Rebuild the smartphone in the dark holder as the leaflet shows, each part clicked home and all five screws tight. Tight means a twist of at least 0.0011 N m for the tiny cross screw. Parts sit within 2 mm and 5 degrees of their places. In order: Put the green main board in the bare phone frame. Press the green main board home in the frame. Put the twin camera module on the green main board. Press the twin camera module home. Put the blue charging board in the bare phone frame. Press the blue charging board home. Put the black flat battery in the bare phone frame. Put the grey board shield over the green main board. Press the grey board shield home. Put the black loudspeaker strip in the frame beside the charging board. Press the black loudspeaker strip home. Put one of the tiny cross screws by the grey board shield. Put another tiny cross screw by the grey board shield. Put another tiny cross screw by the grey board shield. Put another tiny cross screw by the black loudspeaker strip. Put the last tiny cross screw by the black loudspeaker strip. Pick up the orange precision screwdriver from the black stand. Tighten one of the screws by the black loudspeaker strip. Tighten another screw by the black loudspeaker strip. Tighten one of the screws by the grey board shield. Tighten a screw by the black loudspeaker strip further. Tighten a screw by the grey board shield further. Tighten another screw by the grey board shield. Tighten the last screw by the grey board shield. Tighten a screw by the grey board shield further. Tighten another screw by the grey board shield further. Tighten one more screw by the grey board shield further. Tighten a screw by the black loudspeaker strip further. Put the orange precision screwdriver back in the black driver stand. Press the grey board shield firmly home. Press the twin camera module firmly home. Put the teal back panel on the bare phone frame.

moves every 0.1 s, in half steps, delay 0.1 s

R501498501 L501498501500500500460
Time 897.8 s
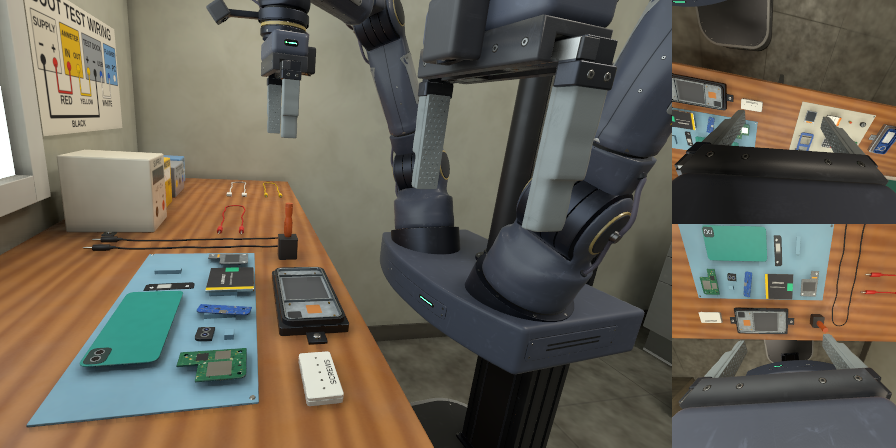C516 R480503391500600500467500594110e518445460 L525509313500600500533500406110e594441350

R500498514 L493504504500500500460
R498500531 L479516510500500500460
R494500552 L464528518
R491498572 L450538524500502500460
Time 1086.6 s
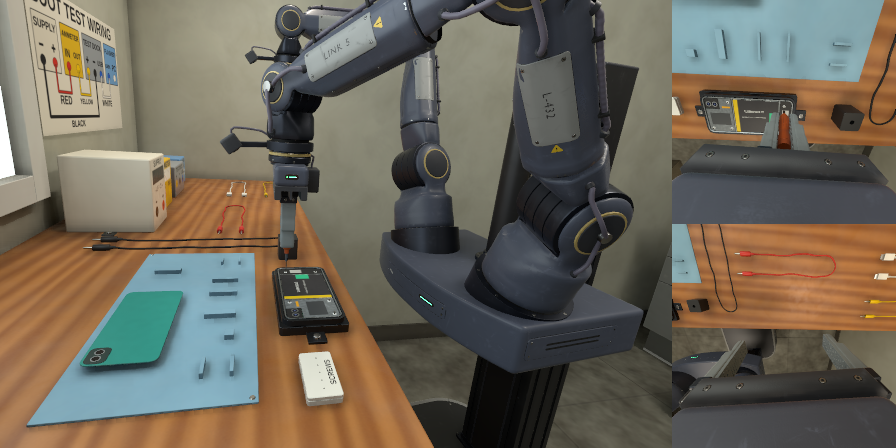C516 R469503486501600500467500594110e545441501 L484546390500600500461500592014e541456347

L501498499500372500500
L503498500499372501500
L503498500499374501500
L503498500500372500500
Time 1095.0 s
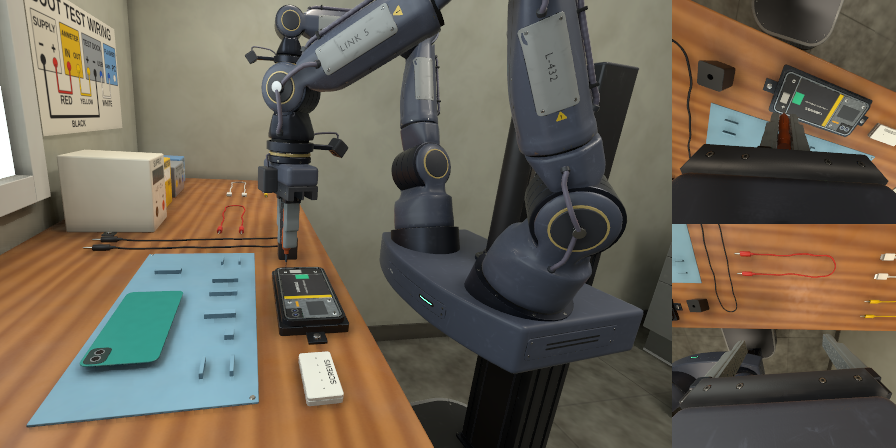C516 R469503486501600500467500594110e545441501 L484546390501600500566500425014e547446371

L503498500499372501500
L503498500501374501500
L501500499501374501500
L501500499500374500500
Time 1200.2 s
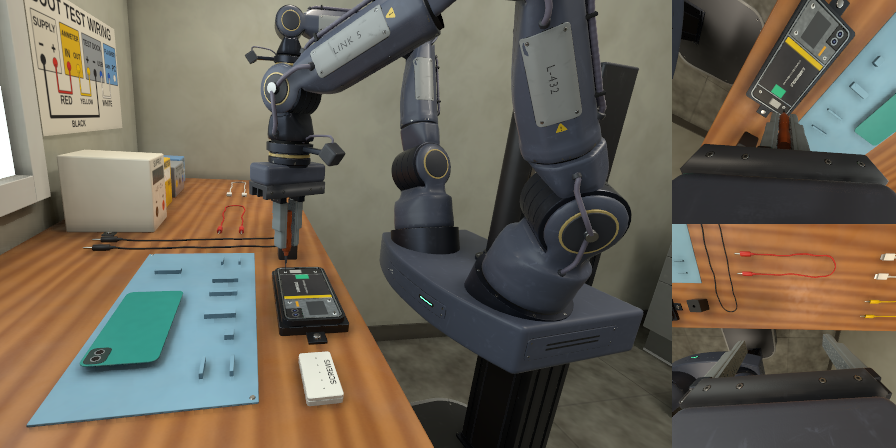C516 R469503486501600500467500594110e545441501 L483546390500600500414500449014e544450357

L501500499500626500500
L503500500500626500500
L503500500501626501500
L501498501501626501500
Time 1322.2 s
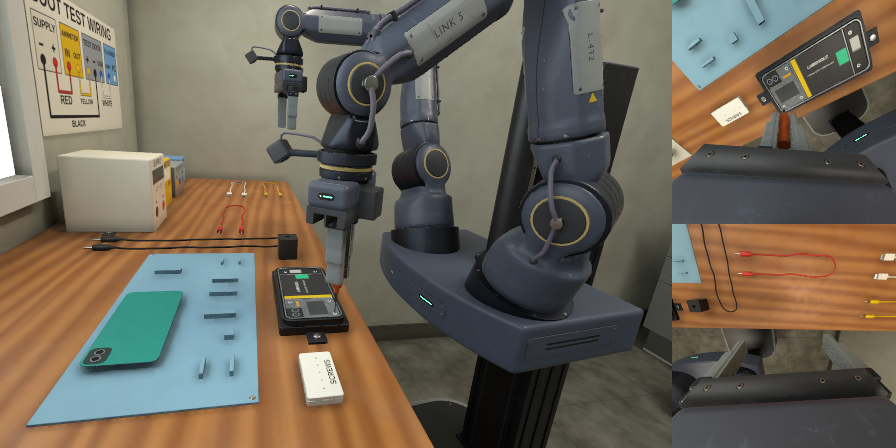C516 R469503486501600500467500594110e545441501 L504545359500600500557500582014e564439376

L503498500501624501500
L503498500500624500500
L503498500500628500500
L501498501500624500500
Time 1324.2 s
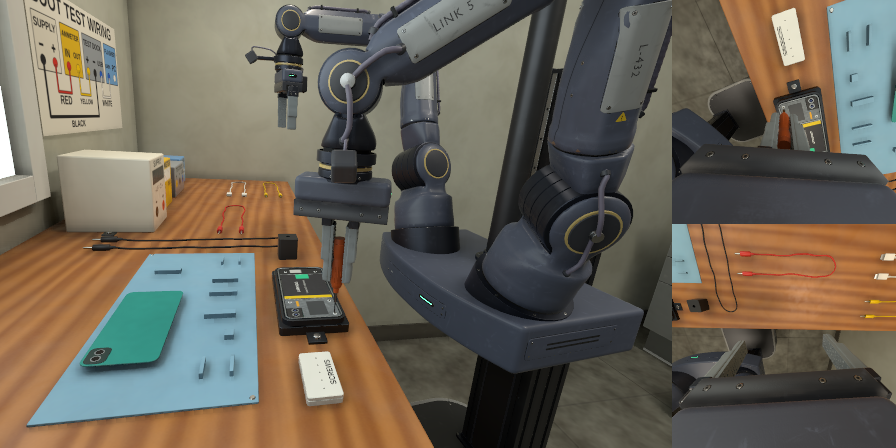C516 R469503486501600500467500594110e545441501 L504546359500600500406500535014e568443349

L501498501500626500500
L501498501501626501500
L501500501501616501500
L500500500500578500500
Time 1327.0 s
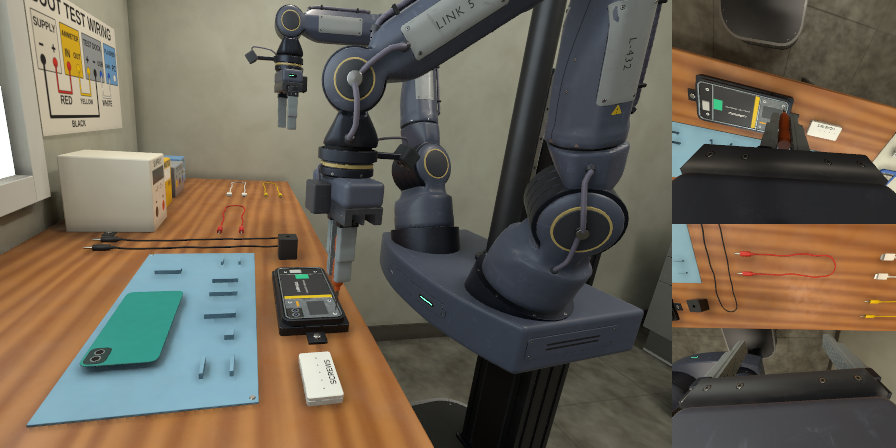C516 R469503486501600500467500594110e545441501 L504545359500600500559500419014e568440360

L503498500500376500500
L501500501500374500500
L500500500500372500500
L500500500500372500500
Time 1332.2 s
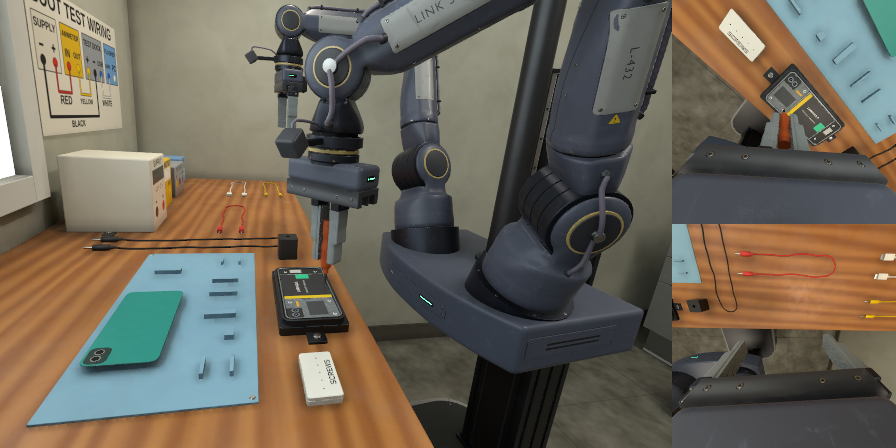C516 R469503486501600500467500594110e545441501 L499541366500600501409500540014e566443351

L490498519500394500500
L489498520500392500500
L488498519500392500500
L489498517500392500500
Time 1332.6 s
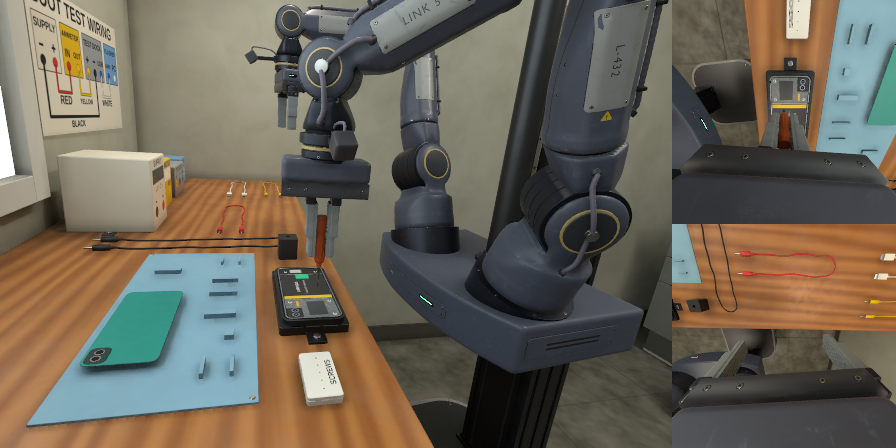C516 R469503486501600500467500594110e545441501 L497541370500600500405500467014e563442355

L490498519500392500500
L490498519500394500500
L489498517500394500500
L489500517500394500500
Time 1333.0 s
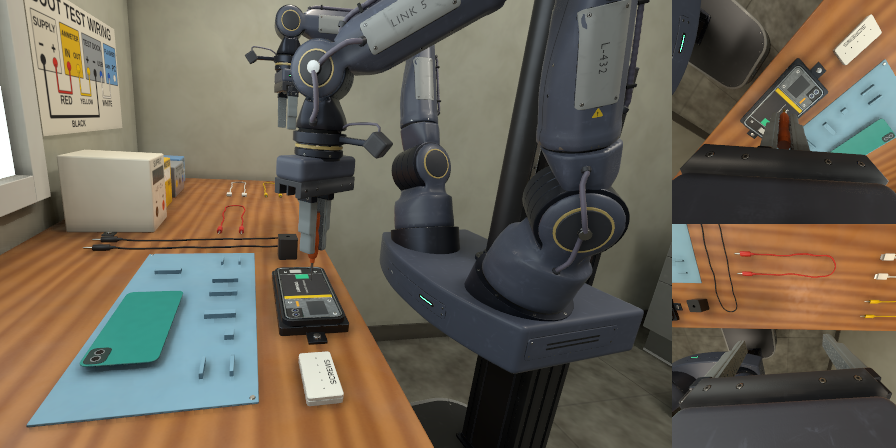C516 R469503486501600500467500594110e545441501 L494541373500600500454500411014e560442360

L490500519500392500500e487498540
L490500519500394500500
L489498517500394500500
L489500517500390500500
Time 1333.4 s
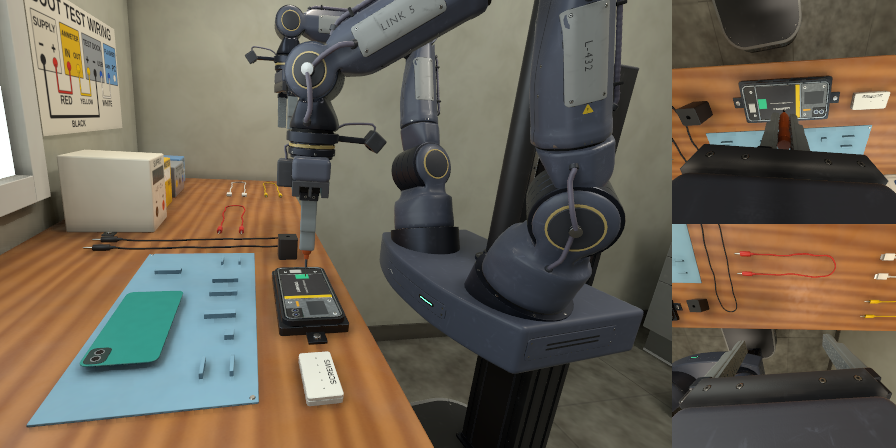C516 R469503486501600500467500594110e545441501 L492541377500600500527500404014e558441368

L489500517500392500500
L489500517501394501500
L490500519501394501500
L490502519500392500500
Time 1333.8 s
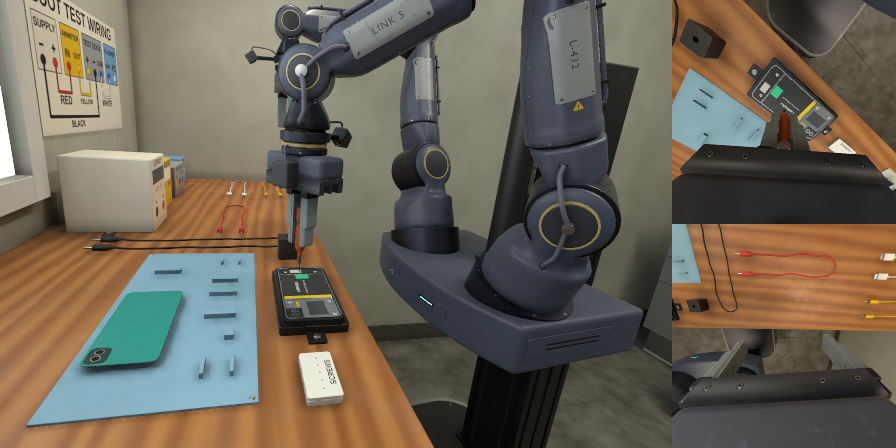C516 R469503486501600500467500594110e545441501 L489541381500600501586500449014e556442376

L489502517500394500500
L489502517500394500500
L489500517499392501500
L490502519500390500500e490510562
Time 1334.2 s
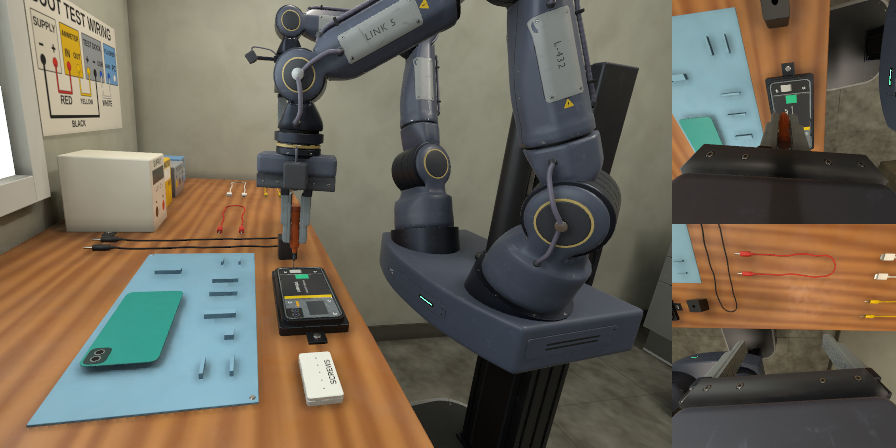C516 R469503486501600500467500594110e545441501 L487542385500600500597500522014e554443386

L490502519500392500500
L490504516500394500500
L492504514500406500500
L492504511500420500500
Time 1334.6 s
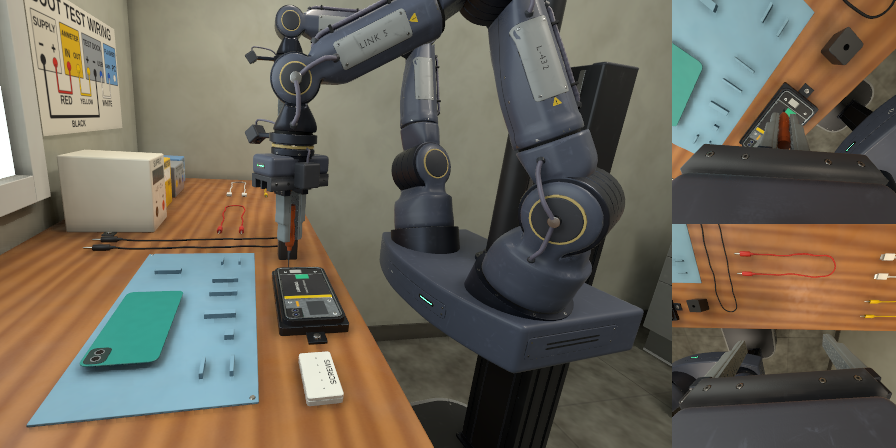C516 R469503486501600500467500594110e545441501 L484543388500600500557500582014e552446398

L494506509500440500500
L497508506500458500500
L500504503499478501500
hold
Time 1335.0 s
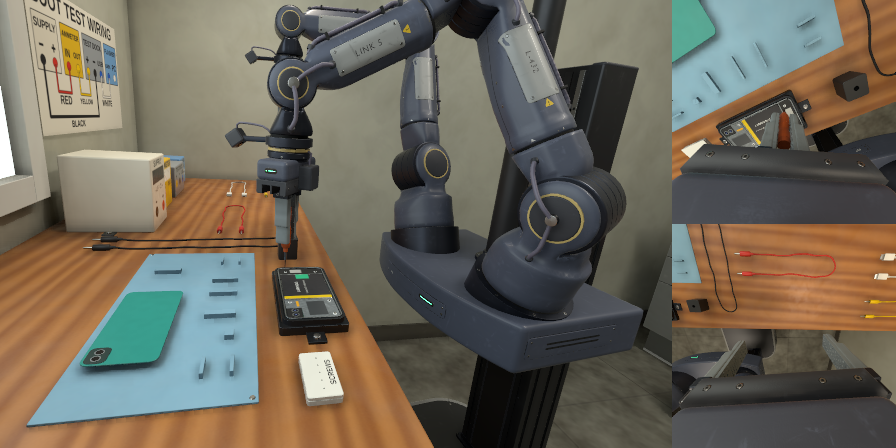C516 R469503486501600500467500594110e545441501 L483544390500600500528500596014e551448403

L503498500
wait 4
L503498497
hold
L503500497
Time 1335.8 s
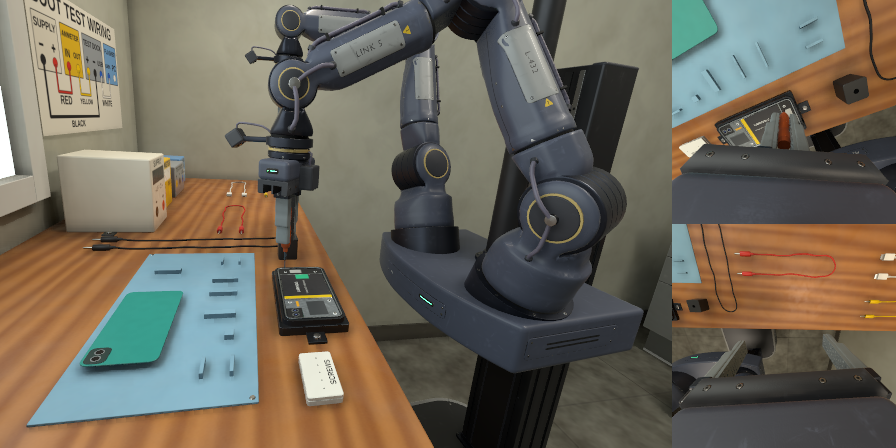C516 R469503486501600500467500594110e545441501 L483544390500600500528500596014e551448403

hold
hold
L503502500
L503504500
hold
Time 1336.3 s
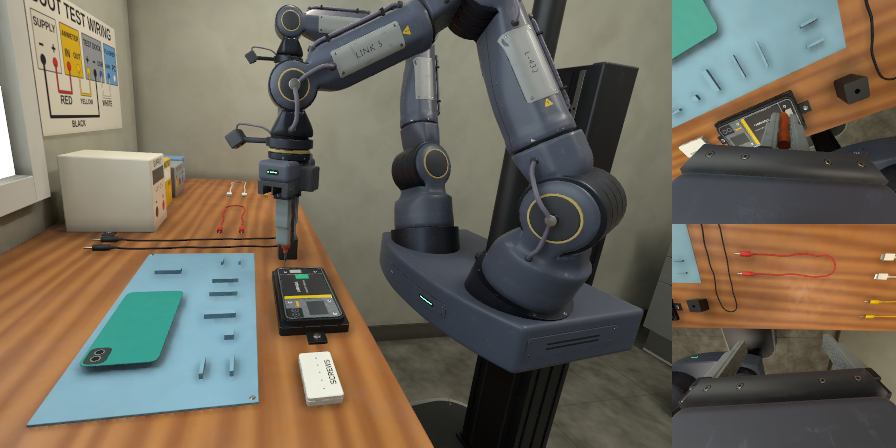C516 R469503486501600500467500594110e545441501 L483545390500600500527500596014e551448404

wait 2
L503500500
L503500500500508500500
L503502500500550500500
L501500499503594500500
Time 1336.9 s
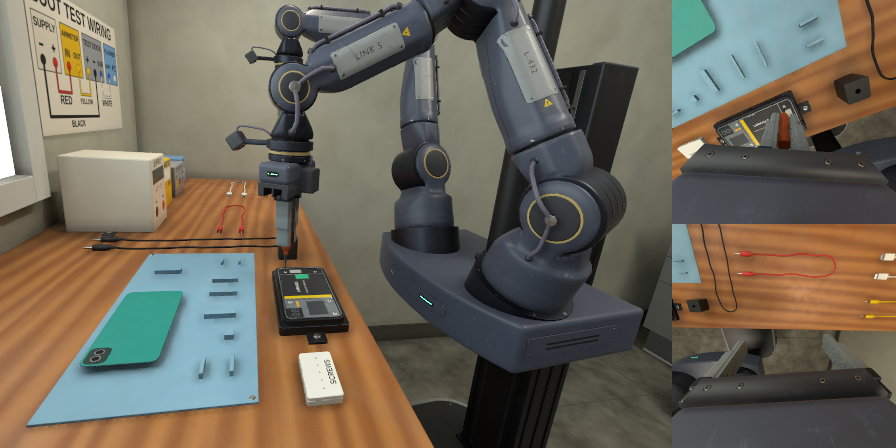C516 R469503486501600500467500594110e545441501 L483545390500600499533501594014e550448402

L501500499503618500500
L501498499500624500500
L503498500499628501500
L503498500500626500500
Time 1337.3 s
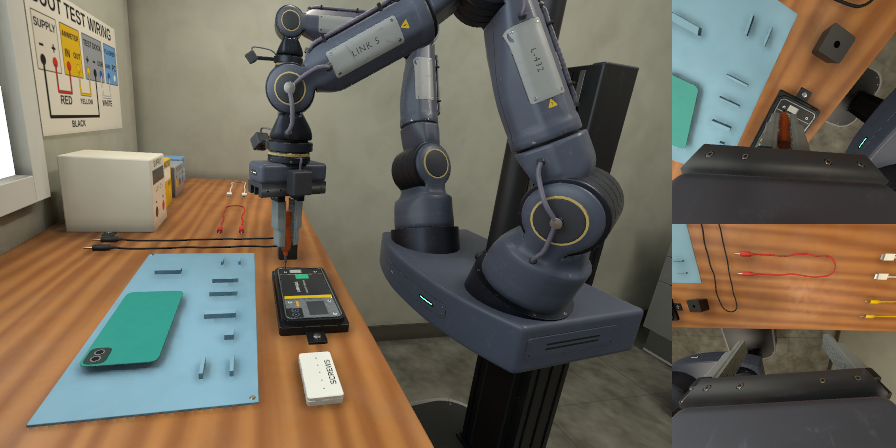C516 R469503486501600500467500594110e545441501 L483546390500600500592500540014e550445391

L504498499501628499500
L504498499500624500500
L503498500501624501500
L503498500500624500500
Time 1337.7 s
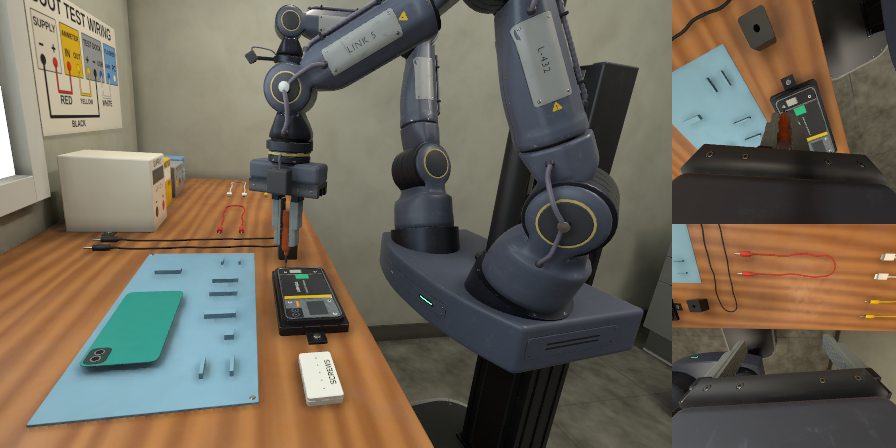C516 R469503486501600500467500594110e545441501 L484546390500600500588500453014e549444381

L501498499500624500500
L501498499500624500500
L503500497500628500500
L503500497500626500500
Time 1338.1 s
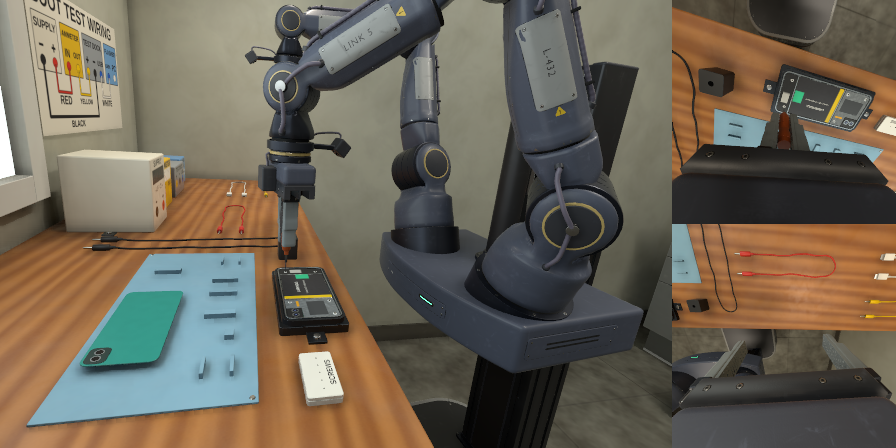C516 R469503486501600500467500594110e545441501 L483545390500600500519500402014e548445372

L503498500500626500500
L501498499500624500500
L501498499500626500500
L503500497500626500500e494510472
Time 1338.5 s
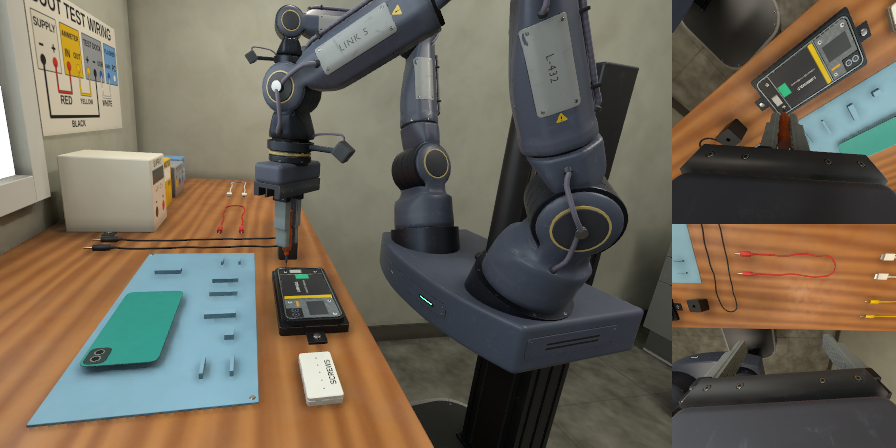C516 R469503486501600500467500594110e545441501 L483545390500600500436500423014e546447365

L501500499500628500500
L503500500500626500500
L501498499500626500500
L503498500500626500500
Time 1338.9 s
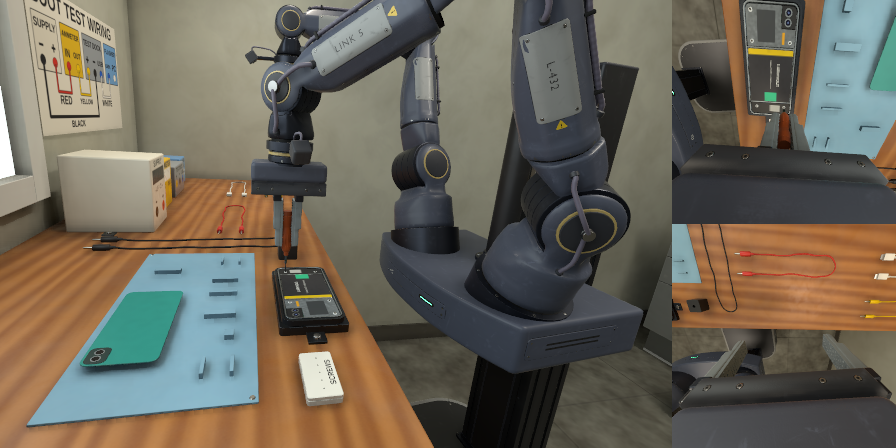C516 R469503486501600500467500594110e545441501 L483546390500600500400500503014e545449358

L501498501501624501500
L501498501501624501500
L501500499500626500500
L501500499500626500500
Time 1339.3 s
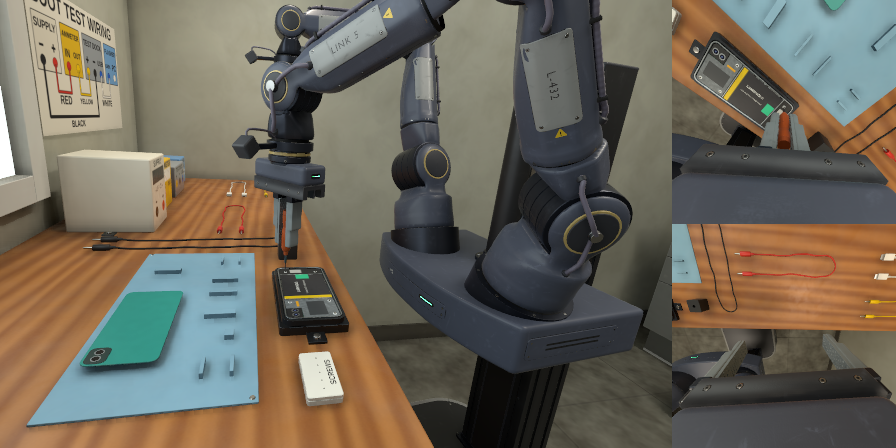C516 R469503486501600500467500594110e545441501 L483545390500600500439500579014e543452352

L501500501500628500500
L501498501500618500500
L501498501500576500500
L501498499500530500500
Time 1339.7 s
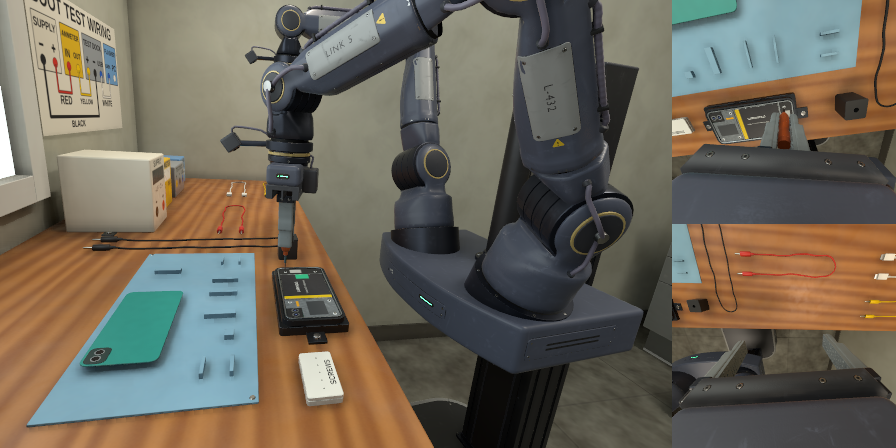C516 R469503486501600500467500594110e545441501 L483545390500600500519500598014e541456347

hold
hold
L503492500500500500500
L503484500500496500500
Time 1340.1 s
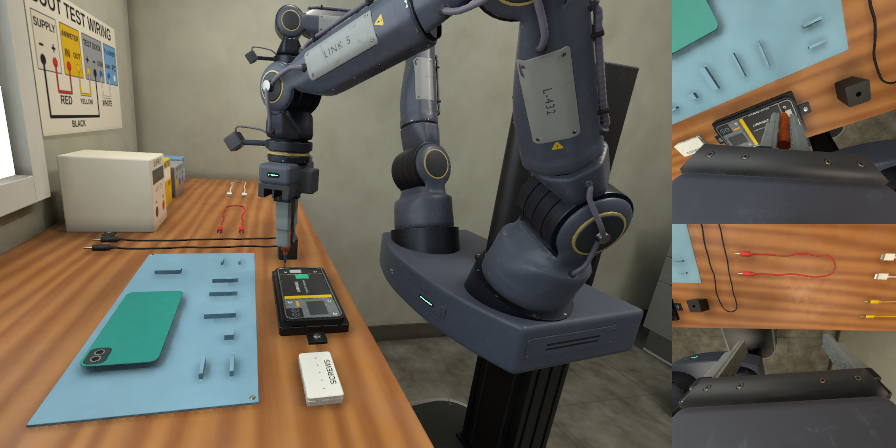C516 R469503486501600500467500594110e545441501 L483545390500600500525500597014e541456347

L508480494500476500500
L512484487500450500500
L515488484500424500500
L512492487500408500500
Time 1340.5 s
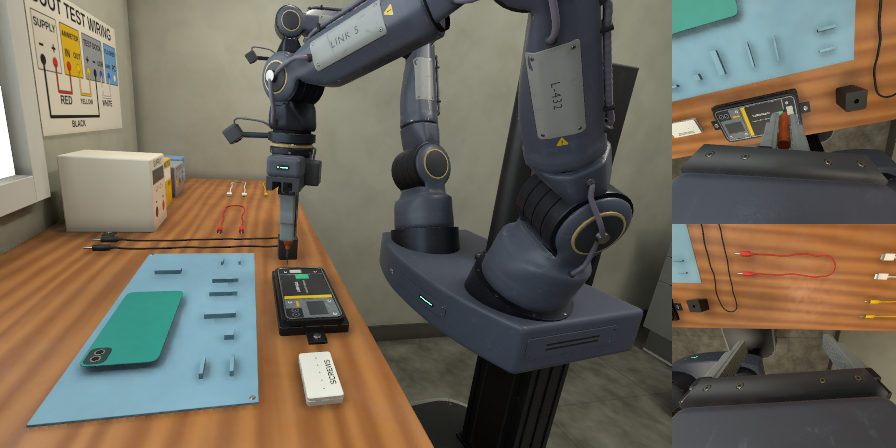C516 R469503486501600500467500594110e545441501 L485542388500600500494500600014e545453348

L513494490500398500500
L513496490500398500500
L512496487500394500500
L512498487500396500500
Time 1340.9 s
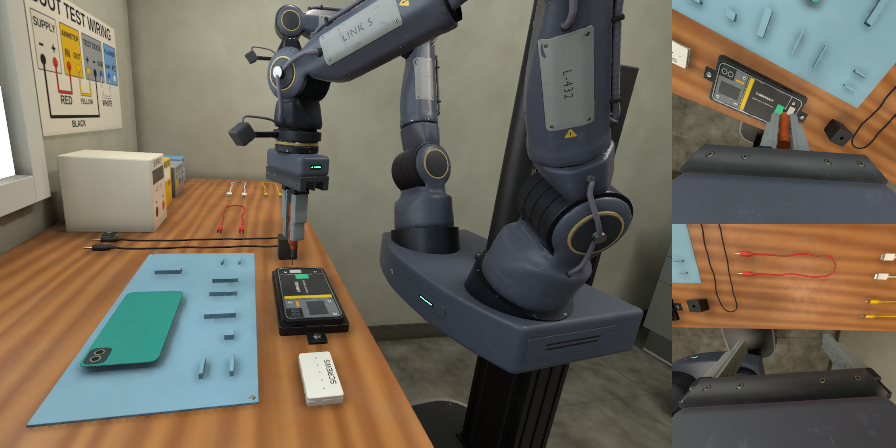C516 R469503486501600500467500594110e545441501 L487541386500600500428500570014e549449351

L512498487500398500500
L511498488500398500500
L511498488500396500500
L512496487500396500500
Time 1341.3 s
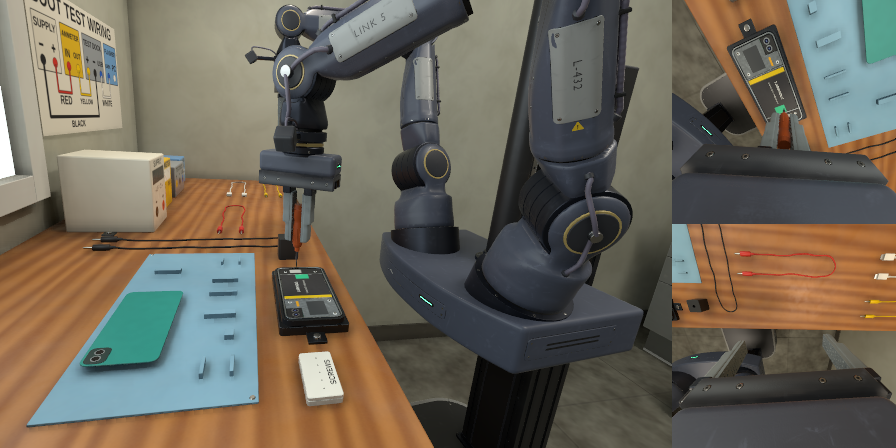C516 R469503486501600500467500594110e545441501 L489541383500600500400500504014e552447354

L512496487499398499500e516486524
L512498487499396499500
L513500490500398500500
L513500490500398500500
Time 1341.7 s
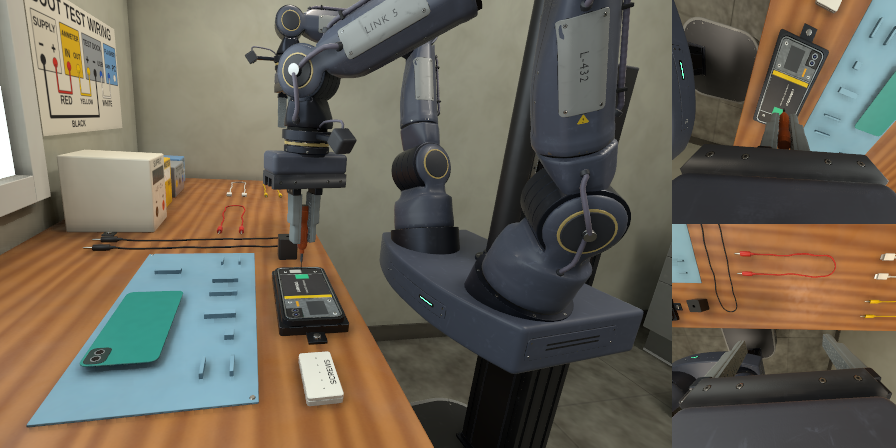C516 R469503486501600500467500594110e545441501 L491541381500600500423500437014e556444358

L512498487500396500500
L511498488500396500500
L512498487500398500500
L514500488500396500500
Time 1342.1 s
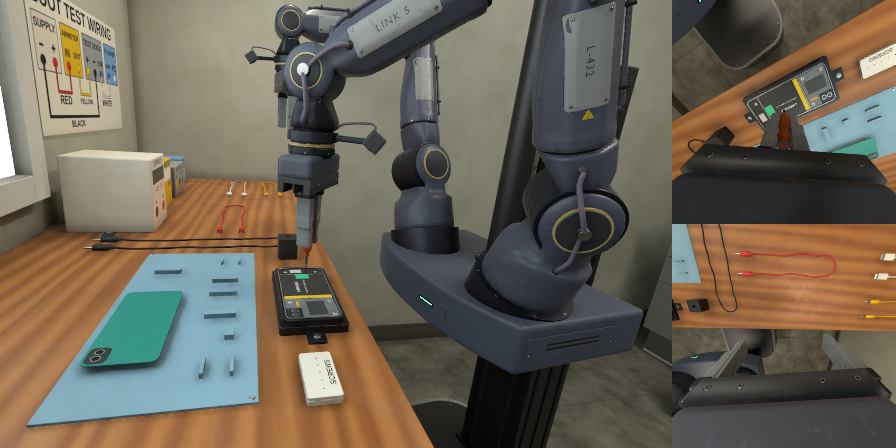C516 R469503486501600500467500594110e545441501 L493541378500600500485500401014e558442361

L512500487500396500500
L511500488500394500500
L511498488500396500500
L514500488500396500500
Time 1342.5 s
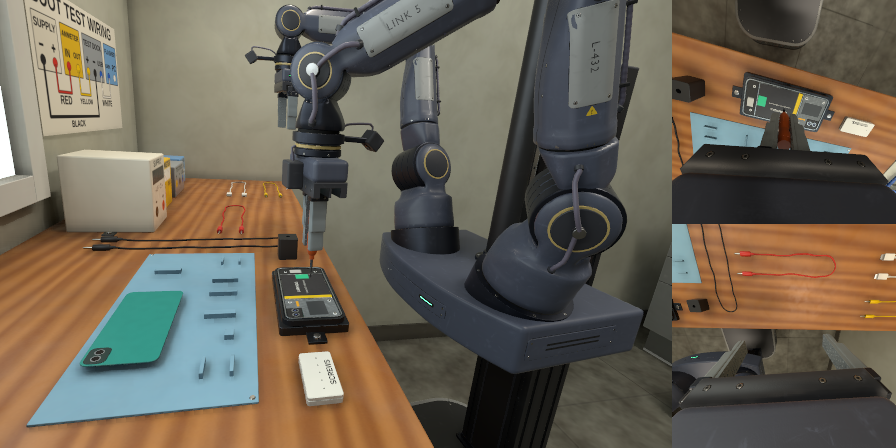C516 R469503486501600500467500594110e545441501 L495541376500600500555500417014e561441364

L512500487500396500500
L512500487500394500500
L511500488500394500500
L513500490500396500500
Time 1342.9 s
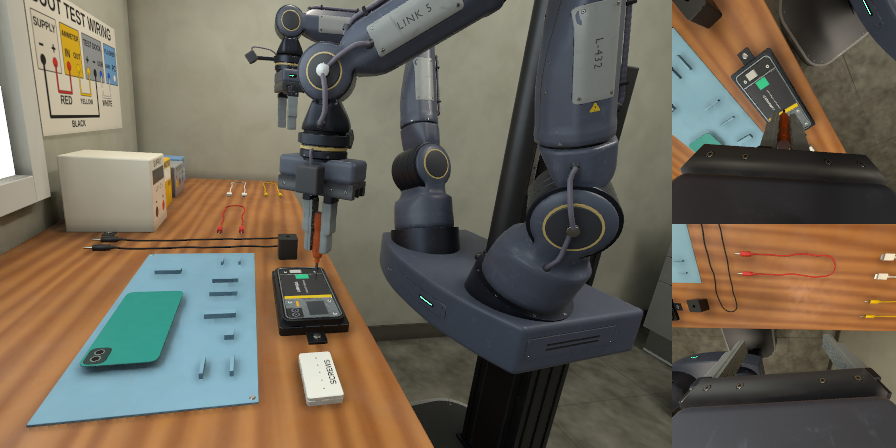C516 R469503486501600500467500594110e545441501 L497541373500600500597500476014e563440367

L511500488500396500500
L512502487500396500500
L512502487500398500500e503496531
L514502488499398499500e503496534
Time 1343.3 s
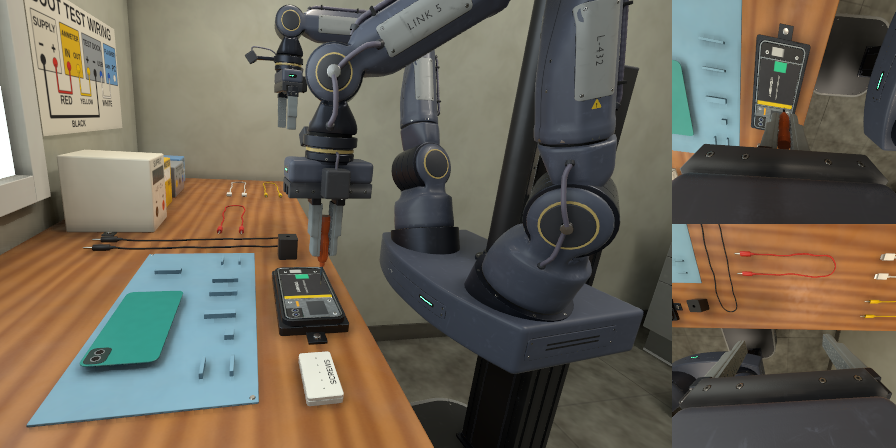C516 R469503486501600500467500594110e545441501 L499542371500600501588500548014e564439372

L513502490499398499500
L511504488500400500500
L510504490499406501500
L510504490499418501500
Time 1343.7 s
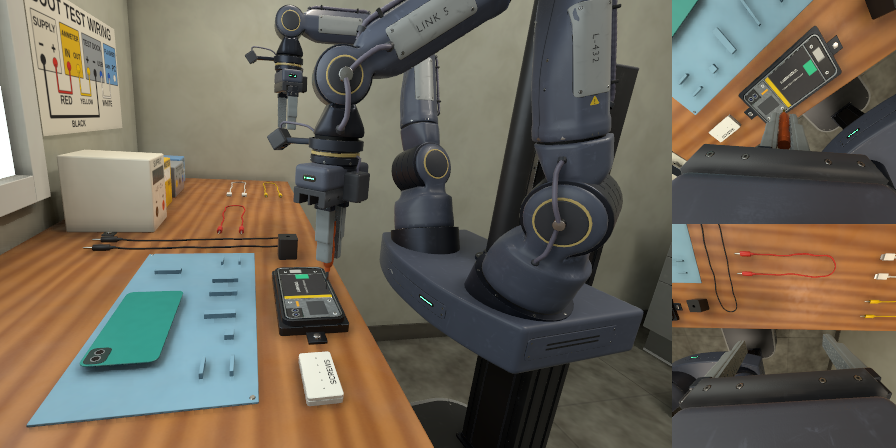C516 R469503486501600500467500594110e545441501 L501543369500600500536500593014e564439378

L508506494500440500500e494502533
L506506494500460500500e491504536
L503504497500480500500e492504526
hold
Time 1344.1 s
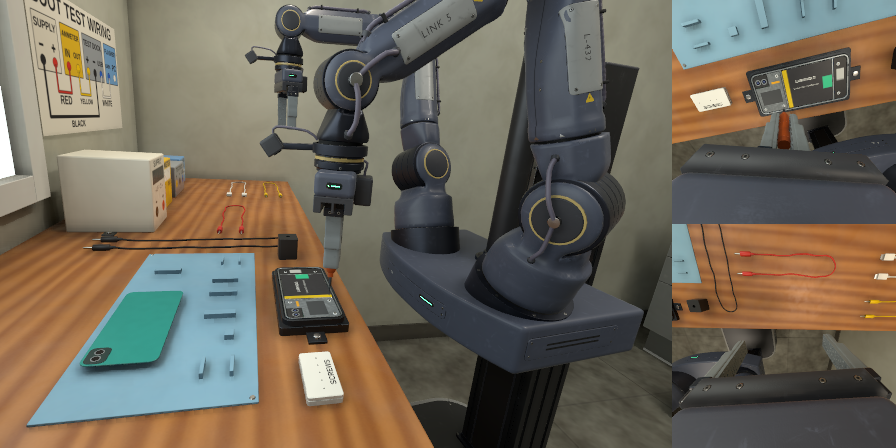C516 R469503486501600500467500594110e545441501 L502544368500600500505500600014e563439384

hold
L503502500
L504504501e495502511
L504504501e493502519
L503502500e495504517
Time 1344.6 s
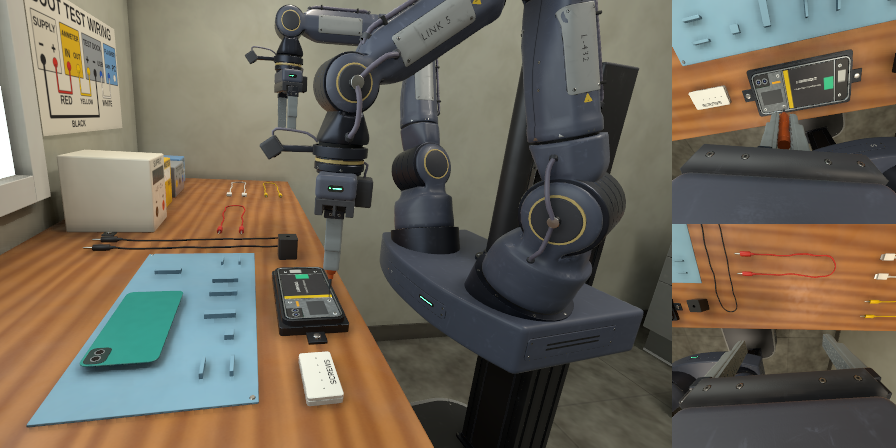C516 R469503486501600500467500594110e545441501 L502545368500600500505500600014e563440386

L503502497e495504514
Le495504514
L503500500
hold
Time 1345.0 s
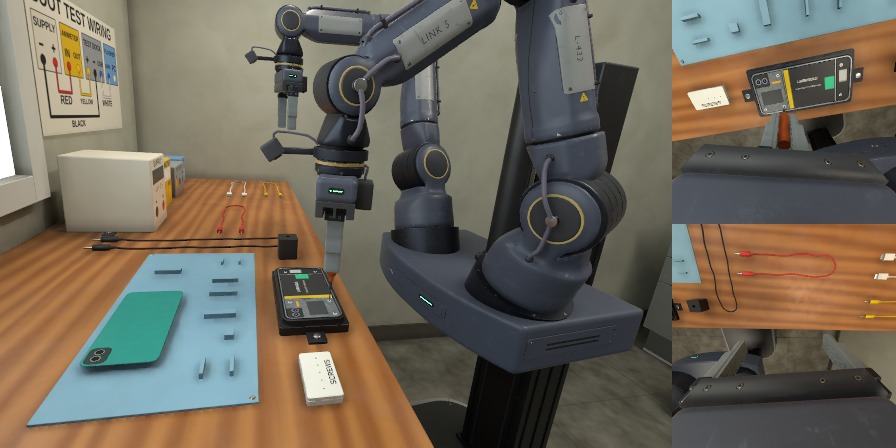C516 R469503486501600500467500594110e545441501 L502545368500600500505500600014e562440389

hold
hold
L501494499
L501488499
hold
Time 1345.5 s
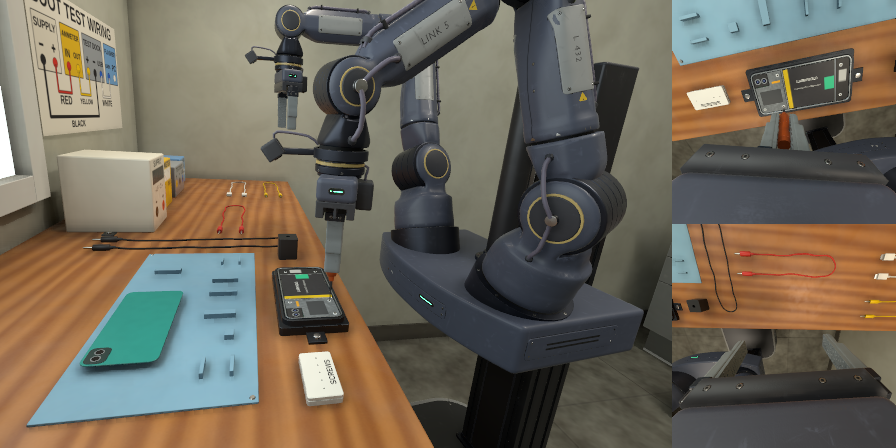C516 R469503486501600500467500594110e545441501 L502545368500600500505500600014e562440389

hold
hold
R504506484501500501470
R506516465
